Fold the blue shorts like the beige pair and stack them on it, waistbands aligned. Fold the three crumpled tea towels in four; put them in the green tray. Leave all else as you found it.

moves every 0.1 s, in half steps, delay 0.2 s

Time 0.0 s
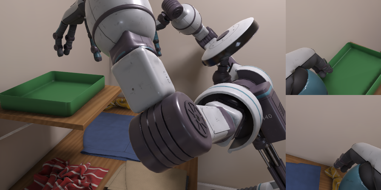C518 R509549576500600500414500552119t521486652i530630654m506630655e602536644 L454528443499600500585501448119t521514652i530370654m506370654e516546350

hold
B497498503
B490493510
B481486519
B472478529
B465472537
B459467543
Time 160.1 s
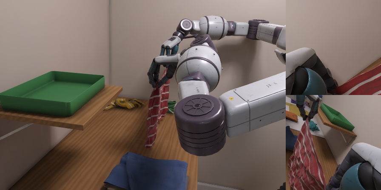C518 R538570599487598488426483434000t518548653i529559654m506559653e673519636 L518570509467594511589534471000t520453653i530438655m506439654e539559386

R491520503493504495500 L494462509
R487526504491504494500 L492450513504502501500e488474512
R484534501489506492500e476498500 L491438519506502501500e485468518
R482540501488508490500e472498499 L490432521506502501500e486468522
R480538497486508489500e470502499 L490428525506502501500e487466528
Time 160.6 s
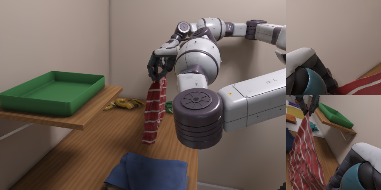C518 R537574599490598484425482437000t518548653i529559654m506559653e671519636 L517563511467594513589535471000t520453653i530438655m506439654e537556388

R481540493485508491500e470506499 L491430529506502501500e486466532
R479542490485506491500 L492434533506502501500e486468536
R478538488485506491500 L494436535506502501500e487468538
R478536484486508489500 L491438539506502501500
R477538480486508489500 L493444539506502501500
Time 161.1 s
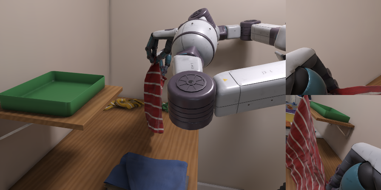C518 R531585597499595470419482445000t518548653i529559654m506559653e663520635 L514543519467593519588537471000t520453653i530438655m506439654e533547395

R477540478486508489500 L495446542506502503500
R476536476485508491500 L496448546506502503500
R476534474485508491500t504506499i500501500m500503501 L496454550506502501500
R476534472486506489500i501502500 L497458552506502501500e496472546
R475532469486508489500t504506498m500502500 L497462554506502501500e497474544
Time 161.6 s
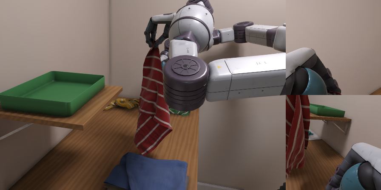C518 R526595591505590457413483453000t518548653i529558653m506560653e653523634 L513528531466591523587540472000t520453653i530438655m506439654e531540407

R473530467485508491500t504505499i500502500m500501500 L497464552506502503500e499476544
R477528470487506492500t503502499i500504500m500502500 L500474549506502501500
R482520473491506492500e477524494 L501476543506502501500
R485514479493504495500t503502499i501504500m500501500e489524494 L499482532
R490510484494504497500t503504499i501502500m500497500e492522497 L500490522502502502500
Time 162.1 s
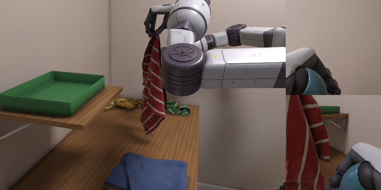C518 R519602582510583446409486461000t518548653i530559654m506563654e643527632 L512520545467590528587541472000t520453653i530438655m506439654e530534420

Rt504509498i500496499m500495500 L500492512
Rt504514495i499493497m500494498
R500498500t505515495i499492497m500495498 L500498500502500500500
hold
R500502500m501496498
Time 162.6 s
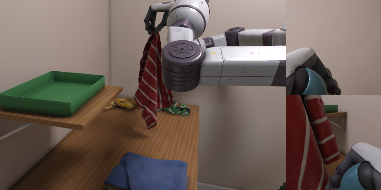C518 R518604579511581443408486463000t518549652i530559654m505561654e641532631 L512517549466589529586542472000t520453653i530438655m506439654e531532424

Rt504508498i500499499m501501499 Lt503484495
Rt503504499i500503500m500502500
Rt503501499i500504500m500502500
R498498500t502501500
hold
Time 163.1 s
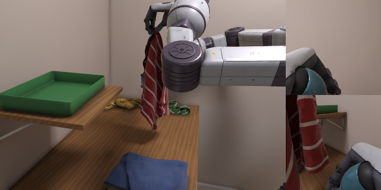C518 R518604579511581443408486463000t518550652i530561654m506563654e641532631 L512518549466589530586542472000t520453653i530438655m506439654e531532424

R500500500t502501500
Rt502503499i500494499m500496499
Rt503509498i500490498m500494499
Rt503512496i499489496m500494498
Ri499493497m501498498
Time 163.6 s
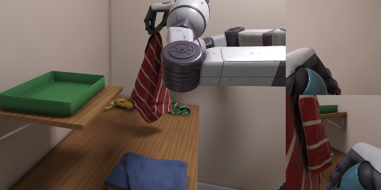C518 R517604579511581443408486463000t519550652i531562654m506562654e641532631 L512518549466589530586542472000t520453653i530438655m506439654e531532424

Rt502502499i499502500m500502500
Rt502500500i500503500m500502500
Rm500501500
hold
hold
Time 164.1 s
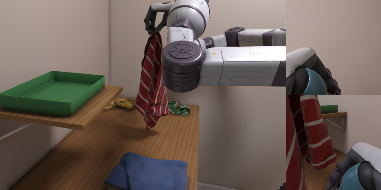C518 R517604579511581443408486463000t519550652i531563654m506563654e641532631 L512518549466589530586542472000t520453653i530438655m506439654e531532424

hold
hold
Rt501501500
Ri500499500
hold
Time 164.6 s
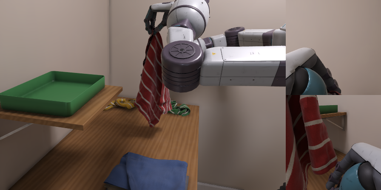C518 R517604579511581443408486463000t520550652i531564654m506563654e641532631 L512518549466589530586542472000t520453653i530438655m506439654e531532424

hold
Rt501501500
hold
Ri499498500
Rt502502500i499498499
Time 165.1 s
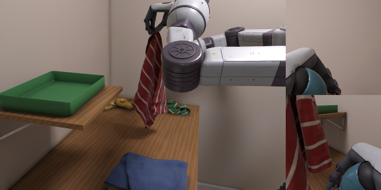C518 R517604579511581443408486463000t520550652i531564654m506563654e641532631 L512518549466589530586542472000t520453653i530438655m506439654e531532424

hold
hold
hold
hold
hold
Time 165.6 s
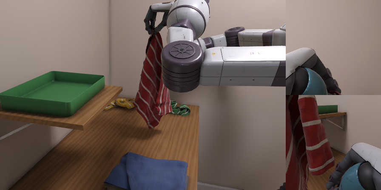C518 R517604579511581443408486463000t520550653i530564654m506563654e641532631 L512518549466589530586542472000t520453653i530438655m506439654e531532424

hold
hold
hold
hold
hold
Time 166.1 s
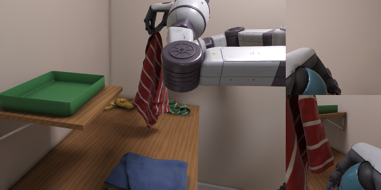C518 R517604579511581443408486463000t520550653i530564654m506564654e641532631 L512518549466589530586542472000t520453653i530438655m506439654e531532424

hold
hold
Rt501501499
Ri500499500
hold
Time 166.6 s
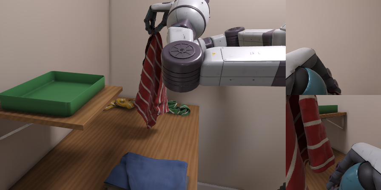C518 R517604579511581443408486463000t520550653i530564654m506564654e641532631 L512518549466589530586542472000t520453653i530438655m506439654e531532424

hold
Ri500498499
hold
hold
hold
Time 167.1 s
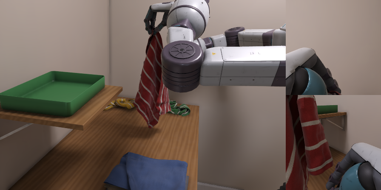C518 R517604579511581443408486463000t520550652i530564654m506563654e641532631 L512518549466589530586542472000t520453653i530438655m506439654e531532424

hold
hold
hold
hold
hold
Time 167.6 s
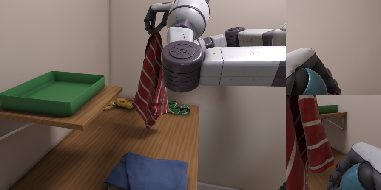C518 R517604579511581443408486463000t520550652i530564654m506563654e641532631 L512518549466589530586542472000t520453653i530438655m506439654e531532424

Rt502502500i499498500
hold
hold
Ri500498499
hold
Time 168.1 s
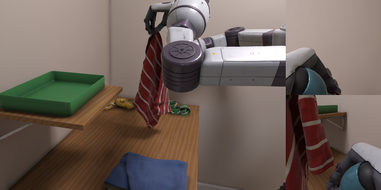C518 R517604579511581443408486463000t520550653i530564655m506563654e641532631 L512518549466589530586542472000t520453653i530438655m506439654e531532424

hold
hold
hold
hold
hold
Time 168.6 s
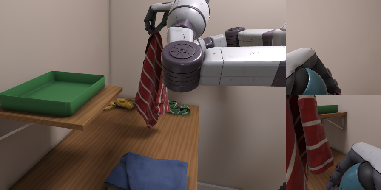C518 R517604579511581443408486463000t520550653i530564655m506563654e641532631 L512518549466589530586542472000t520453653i530438655m506439654e531532424

Rt501501500
hold
Ri500499500
Rt501502499
hold
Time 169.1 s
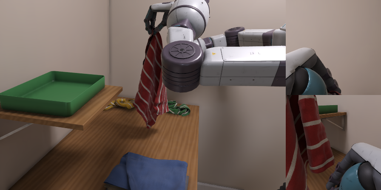C518 R517604579511581443408486463000t520550653i530564655m506563654e641532631 L512518549466589530586542472000t520453653i530438655m506439654e531532424

Ri500498499
hold
hold
hold
hold
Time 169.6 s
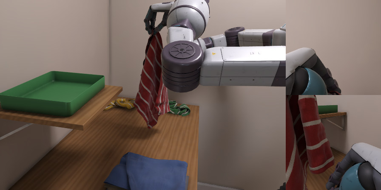C518 R517604579511581443408486463000t520550652i530564655m506563654e641532631 L512518549466589530586542472000t520453653i530438655m506439654e531532424

hold
hold
hold
hold
hold
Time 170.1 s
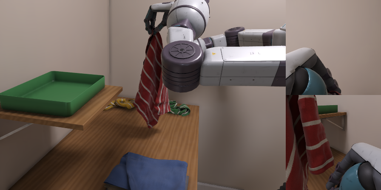C518 R517604579511581443408486463000t520550652i530564655m506563654e641532631 L512518549466589530586542472000t520453653i530438655m506439654e531532424

hold
hold
Rt502502500
hold
hold
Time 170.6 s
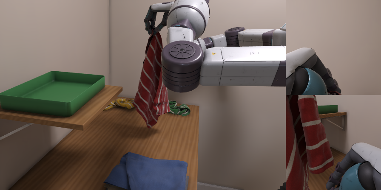C518 R517604579511581443408486463000t520550652i530564655m506563654e641532631 L512518549466589530586542472000t520453653i530438655m506439654e531532424

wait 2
Rt501502499
hold
R500498502t501498500i500502500m500503500 L500500500500502500500
R499498508t501488501i500514502m500513501 L502500500498506500500
R496496513498498500500t501479501i501522500m500518500 L502500500498510498500
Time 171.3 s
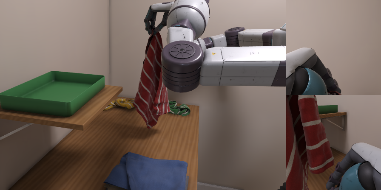C518 R517604579511581443408486463000t520550652i530564655m506563654e641532631 L512518549466589530586542472000t520453653i530438655m506439654e531532424

R495494517498498498500t501479500i499518500m500520500 L500498500498512498500
R492494521t500486500i499514499m500515500e494512497 L500500500496514497500
R492492523498500498500t500494500e494516497 L500500500496518499500
R491494527498498498500e489510496 L502500502496522499500
R489492531496498497500 L502500502494524497500
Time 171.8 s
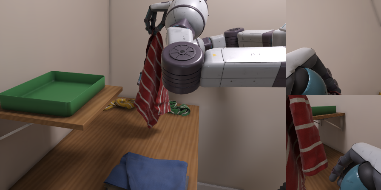C518 R516602583512581442408487462038t521528653i530586655m506586654e640533631 L512518549470590531584541463000t520453653i530438655m506439654e531533422

R484488534496498497500 L502498502494526497500
R484488536499498496500e479512490 L502498502494530497500
R482488534499498496500e477516490 L502500502493532495500
R483490530497498495500e473510489 L502498502493532495500
R485492528497498495500e473510489 L503502505494532497500
